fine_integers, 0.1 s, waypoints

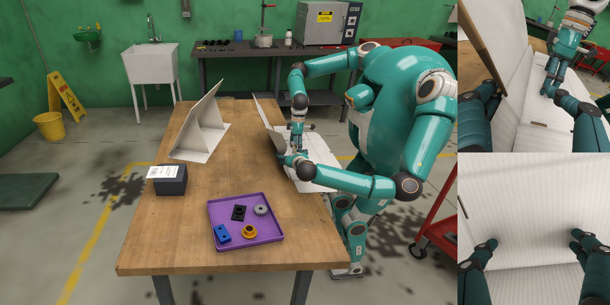R 382 -35 817, 0 0 -100, 6 100 0, 118, tips 0 -68 145, 12 68 146, -12 67 146. L 435 97 874, 0 -95 -30, -97 -7 24, 58, tips 0 27 144, 12 -51 148, -12 -46 149. Base. Camera 710 1049 1495, -1 -84 -54, -100 2 -2
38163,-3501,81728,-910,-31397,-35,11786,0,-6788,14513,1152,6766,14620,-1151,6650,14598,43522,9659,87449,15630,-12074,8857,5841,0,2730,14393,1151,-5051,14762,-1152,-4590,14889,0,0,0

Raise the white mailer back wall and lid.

38407,-3789,80544,-1009,-31398,-195,10208,0,-5589,14815,1151,6156,14820,-1151,6147,14754,43533,10159,86449,15380,-12793,9538,803,0,583,13745,1152,-1394,14171,-1152,-1794,14272,-36,7,0
